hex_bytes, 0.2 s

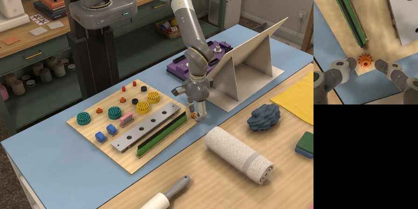R 116 913 1047, -2 100 6, -33 -7 94, 31, tips 0 -28 176, 30 123 159, 0 26 178, -30 122 159. Base. Camera 1808, -3 64 77, 100 4 0

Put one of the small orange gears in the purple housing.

800800800800800800D5E8008417FB8008008008007C8800800800800800800800
